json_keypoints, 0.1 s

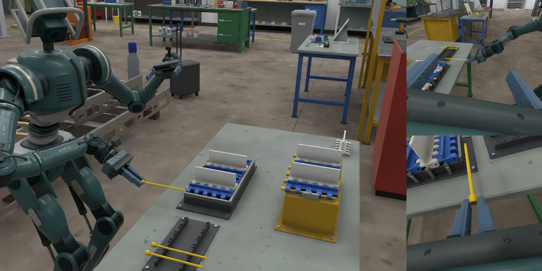R 495 -182 65, 85 0 -53, 0 -100 0, 11. L 374 248 319, 18 -98 -11, -96 -16 -22, 110. Base. Camera 1089 -1216 709, -31 87 -37, 94 35 2
{"right": {"points": [393.0, -182.0, 128.1, 494.9, -166.0, 64.7, 494.9, -197.3, 64.7]}, "left": {"points": [351.5, 365.0, 332.9, 311.1, 237.7, 304.8, 436.2, 258.0, 333.8]}, "base": [0.0, 0.0, 0.000]}

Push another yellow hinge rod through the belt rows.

{"right": {"points": [364.0, -134.2, 124.4, 465.8, -123.8, 60.9, 465.8, -144.0, 60.9]}, "left": {"points": [351.5, 365.1, 332.8, 311.1, 237.8, 304.8, 436.2, 258.1, 333.8]}, "base": [0.1, 0.2, 0.000]}
